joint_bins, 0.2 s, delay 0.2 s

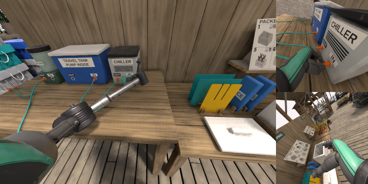R joints 58 119 17 125 85 -99 137, 325 -396 530, 92 -1 -39, -5 -100 -7, 96, tips 15 -12 123, 21 106 124, 4 106 125, -13 107 122, -28 104 102. L joints 63 28 -51 78 -6 -99 148, 689 314 68, 75 21 -62, 27 -96 0, 0, tips 13 -39 124, 16 -59 126, 7 -45 63, -10 -42 56, -22 -42 51. Torso joints 213. Base. Head 20 30. Camera 153 32 424, 73 30 -62, 34 -94 -5

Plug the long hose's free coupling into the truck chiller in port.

129 128 128 128 128 127 128 255 128 128 128 128 128 128 128 128 128 128 128 128 128 128 128 126 130 129 133 128 125 129 0 128 128 128 128 128 128 128 128 128 128 128 128 128 128 128 128 128 128 128 128 128
